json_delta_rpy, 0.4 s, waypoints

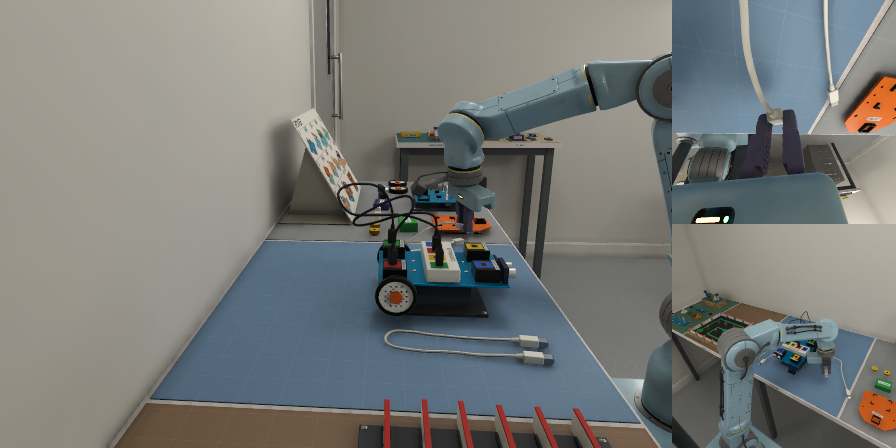R 448 -178 80, -5 -15 -99, 41 -91 11, 14. Base. Camera 610 837 376, 9 -95 -29, -100 -9 -1

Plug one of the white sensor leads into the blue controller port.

{"arm": {"position": {"x": 19.4, "y": 63.5, "z": 36.9}, "rotation": {"roll": 9.7, "pitch": -23.1, "yaw": -9.3}, "grip": 0.00}}
